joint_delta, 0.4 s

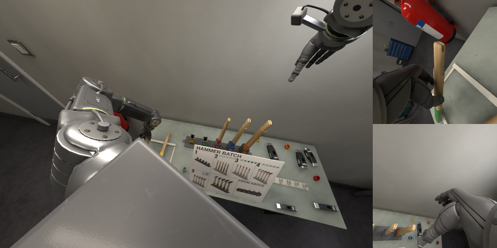R joints 117 16 -96 86 81 -81 71, 569 7 627, 0 0 -100, 100 0 0, 81, tips 13 -10 103, 18 89 104, 3 90 105, -11 90 102, -24 88 86. L joints 47 71 -103 88 67 -70 139, 244 482 121, -25 -27 -93, 44 -89 14, 12, tips 12 -21 104, 13 -55 106, 6 -37 54, -8 -34 49, -18 -34 44. Torso joints 896. Base. Head 39 55. Camera 110 47 835, 44 35 -82, 63 -78 0

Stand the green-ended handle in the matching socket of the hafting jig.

L503518503527499489504488t501488497i501511497m500499499r500499499l500499499 B500500500
